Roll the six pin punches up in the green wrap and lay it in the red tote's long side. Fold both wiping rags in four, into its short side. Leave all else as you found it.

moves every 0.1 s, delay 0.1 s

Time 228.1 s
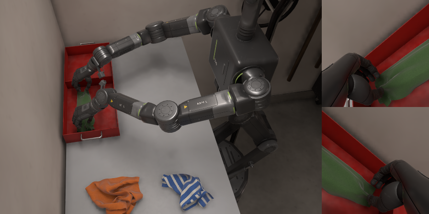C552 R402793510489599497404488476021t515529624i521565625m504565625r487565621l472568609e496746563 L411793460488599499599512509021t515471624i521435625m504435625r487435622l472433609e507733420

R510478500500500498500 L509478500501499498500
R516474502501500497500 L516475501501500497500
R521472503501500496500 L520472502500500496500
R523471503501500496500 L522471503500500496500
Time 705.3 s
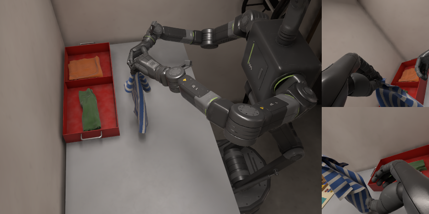C552 R476756511518531406403492479036t515521624i521573625m504573625r488574622l473575610e565767573 L479719469459583539558556441000t515453623i523445627m504451625r487453621l472451609e559669378

R500497497500495500500 L501494496492508490500
R500498498 L501495497495505494500
hold
L502499498
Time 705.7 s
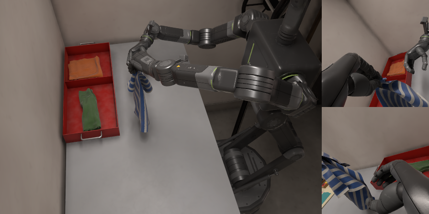C552 R476756511523531408404491474036t515521624i521573625m504573625r488574622l473575610e563766572 L479717468472590534557544431000t515452623i523444627m504450626r487453621l472451609e563655391

hold
Lt506466478
hold
hold
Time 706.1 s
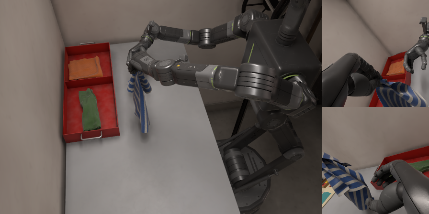C552 R476756510523531408404492474036t515521624i521573625m504573625r488574622l473575610e563766572 L479717467472590534557544431000t515451622i523444627m504449627r487453621l472451609e563655391

hold
hold
R501499499 L501500499
hold
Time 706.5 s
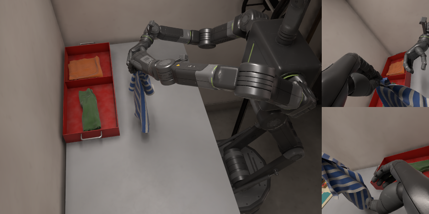C552 R476756511523531408404492474036t515521624i521573625m504573625r488574622l473575610e563766572 L480717468472590534557544431000t515450622i523444627m504448627r487453621l472451609e563655391

hold
hold
hold
hold
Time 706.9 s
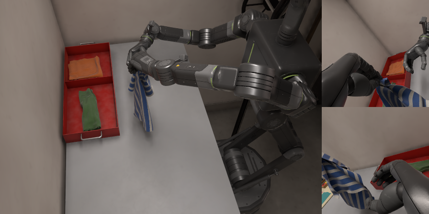C552 R476756511523531408404492474036t515521624i521573625m504573625r488574622l473575610e563766572 L479718468472590534557544431000t515450622i523444627m503448627r487453621l472451609e563655391

L502499499
hold
hold
hold
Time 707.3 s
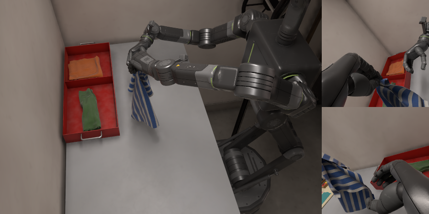C552 R476756511523531408404492474036t515521624i521573625m504573625r488574622l473575610e563766572 L480718468472590534557544431000t515450622i523444627m503448627r487453621l472451609e563655391

hold
hold
hold
hold
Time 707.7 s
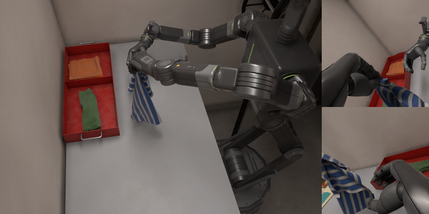C552 R476756511523531408404492474036t515521624i521573625m504573625r488574622l473575610e563766572 L480718468472590534557544431000t515450622i523444627m503448627r487453621l472451609e563655391

hold
hold
hold
hold
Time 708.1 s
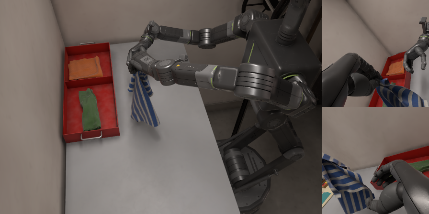C552 R476756511523531408404492474036t515521624i521573625m504573625r488574622l473575610e563766572 L480718468472590534557544431000t515450622i523444627m503448627r487453621l472451609e563655391

hold
hold
hold
hold
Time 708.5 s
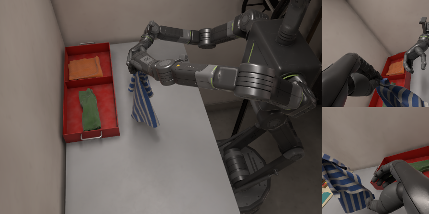C552 R476756511523531408404492474036t515521624i521573625m504573625r488574622l473575610e563766572 L480718468472590534557544431000t515450622i523444627m503448627r487453621l472451609e563655391

hold
R507494490
R512489480500499500500
R515487474
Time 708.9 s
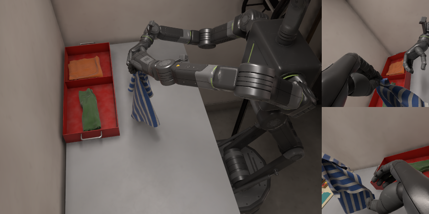C552 R477755508523531408404492474036t515521624i521573625m504573625r488574622l473575610e563766572 L479718468472590534557544431000t515450622i523444627m503448627r487453621l472451609e563655391

R514486474
R514487475
R514487475500499500500
R514488475e498499500
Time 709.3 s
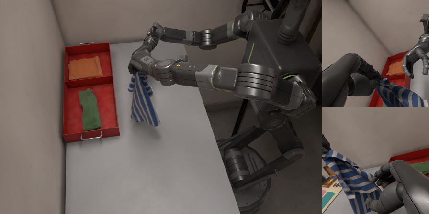C552 R482750498523531408404492473036t515521624i521573625m504573625r488574622l473575610e564767571 L480718468472590534557544431000t515450622i523444627m503448627r487453621l472451609e563655391

R513489475
R511494478
R509498480
R506501483
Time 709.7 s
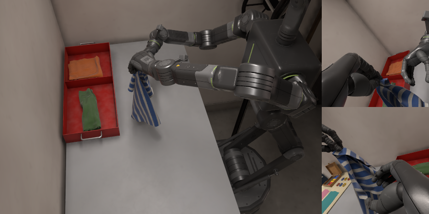C552 R487747489524531408404492472036t515521624i521573625m504573625r488574622l473575610e563768570 L480718468472590534557544431000t515450622i523444627m503448627r487453621l472451609e563655391

R506503484
R505504484
R506505483
R506504484
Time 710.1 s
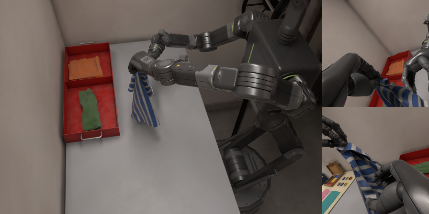C552 R488749482524531408404492472036t515521624i521573625m504573625r488574622l473575610e563769567 L479718468472590534557544431000t515450622i523444627m503448627r487453621l472451609e563655391

R506504485
R504502490
hold
hold
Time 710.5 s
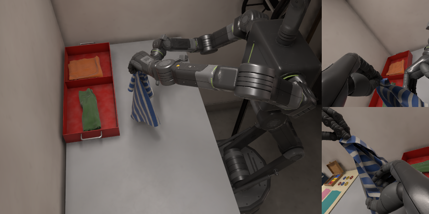C552 R490750478524531408404492472036t515521624i521573625m504573625r488574622l473575610e563770565 L480718468472590534557544431000t515450622i523444627m503448627r487453621l472451609e563655391

hold
hold
hold
hold
hold
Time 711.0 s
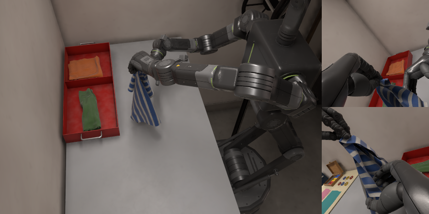C552 R490750478524531408404492472036t515521624i521573625m504573625r488574622l473575610e563770565 L480718468472590534557544431000t515450622i523444627m503448627r487453621l472451609e563655391

hold
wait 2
Rt500504500i500497500m500496500r500496500l500498500
Rt500505500i500496500m500495500r500495500l500497500
R501499499i500496500m500495500r500495500l500496500
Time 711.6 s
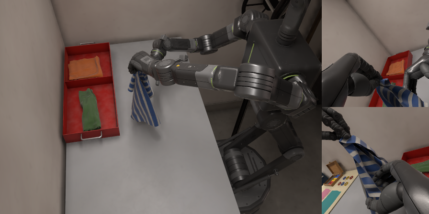C552 R490750478524531408404492472033t515523624i521571625m504571625r488572622l473574610e563770565 L480718468472590534557544431000t515450622i523444627m503448627r487453621l472451609e563655391

Rt500504500i500496500m500495500r500495500l500496500
Rt500504500i500496500m500495500r500495500l500496500
Ri500496500m500495500r500495500l500495500
Rt500504500i500496500m500495500r500495500l500495500
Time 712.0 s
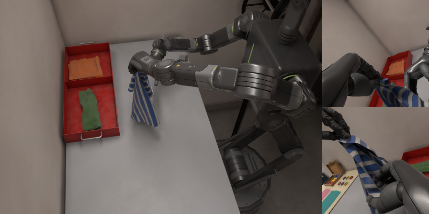C552 R490750478524531408404492472022t515528624i521566625m504564625r488565622l473569610e563770565 L480718468472590534557544431000t515450622i523444627m503448627r487453621l472451609e563655391

Rt500504500i500496500m500495500r500495500l500494500
Ri500496500m500495500r500495500l500494500
Rt500504500i500496500m500495500r500495500l500494500
Rt500504500i500496500m500495500r500495500l500494500
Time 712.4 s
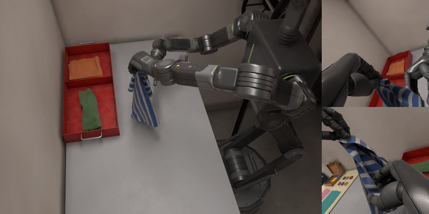C552 R490750478524531408404492472012t515532624i521562625m504558625r488559622l472562610e563770565 L480718468472590534557544431000t515450622i523444627m503448627r487453621l472451609e563655391

Rt500504500i500496500m500495500r500494500l500494500
Rt500504500i500495500m500494500r500494500l500494500
Rt500504500i500495500m500494500r500494500l500494499
Rt500504500i500495500m500494500r500494500l500494499
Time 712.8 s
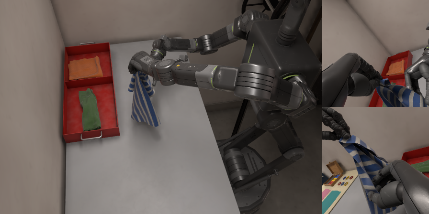C552 R490750478524531408404492472002t515537624i521556625m504552626r487552622l472555610e563770565 L480718468472590534557544431000t515450622i523444627m503448627r487453621l472451609e563655391

Rt500504500i500495500l500495500
Rt500505500i500494500
Rt500507500i500493499
Rt500508499
